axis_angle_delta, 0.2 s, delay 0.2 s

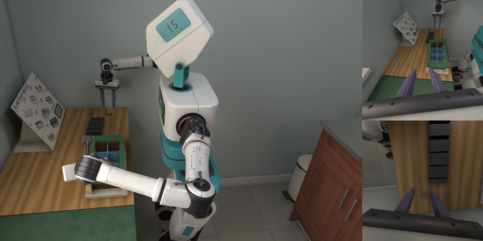R 398 -522 94, 0 1 -100, 97 -23 0, 52. L 444 284 287, 20 -74 -64, -97 -26 0, 44. Base. Camera 291 1126 1004, -17 -84 -52, -98 16 7

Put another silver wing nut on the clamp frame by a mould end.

right position: 0.5 -3.9 -2.4; rotation: -0.17 -0.01 0.99 3.3
left position: 0.0 0.0 0.0
base: 0.0 0.0 0.0
